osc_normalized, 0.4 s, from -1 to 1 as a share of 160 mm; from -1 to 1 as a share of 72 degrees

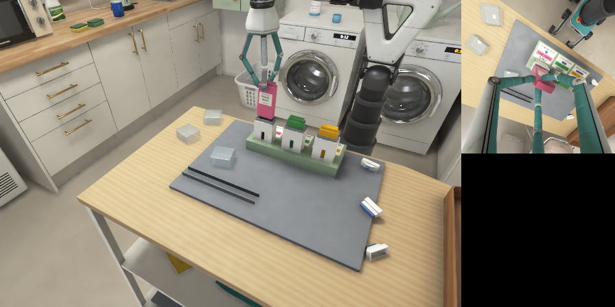R 561 -228 236, -1 6 -100, -7 100 6, 18, tips 0 -13 197, 14 8 198, -15 9 198. Base. Camera 1221 122 601, -63 -45 -64, -56 83 -3

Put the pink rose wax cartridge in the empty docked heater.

[0.000, -0.002, -0.041, 0.011, -0.001, 0.000, 0.96, 0.000, 0.000, 0.000, -0.006, 0.001, 0.000, 0.000, 0.000, 0.000, 0.000, 0.000, 0.000]
